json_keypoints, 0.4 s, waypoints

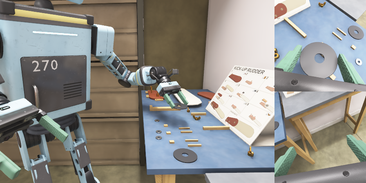R 449 -220 165, 74 35 -58, 43 -90 1, 110. L 441 386 107, 74 -23 -64, -29 -96 1, 78. Base. Camera 789 -321 348, -64 74 -23, 76 65 -2
{"right": {"points": [360.7, -261.6, 234.2, 421.5, -161.2, 164.6, 477.3, -278.6, 165.4]}, "left": {"points": [352.9, 413.8, 183.4, 426.8, 339.2, 107.6, 455.5, 432.5, 106.6]}, "base": [0.0, 0.0, 0.000]}

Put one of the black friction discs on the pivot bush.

{"right": {"points": [360.6, -261.5, 234.4, 421.5, -161.2, 164.8, 477.2, -278.6, 165.7]}, "left": {"points": [229.9, 476.2, 185.3, 319.9, 441.5, 103.6, 314.7, 520.9, 102.9]}}
